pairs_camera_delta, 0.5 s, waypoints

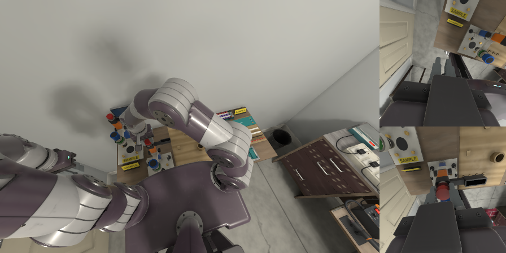R -222 80 670, 0 51 86, 94 -28 17, 32. L -436 171 492, 0 51 86, 91 -35 21, 13. Base. Camera 926, 0 -52 -86

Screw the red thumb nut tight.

R: position x=+0 y=+3 z=-2 rotation rx=+0.1 ry=+33.0 rz=+54.8 grip=-31 | L: position x=+0 y=+1 z=-1 | base forward=+0 left=+0 turn_left=+0.0
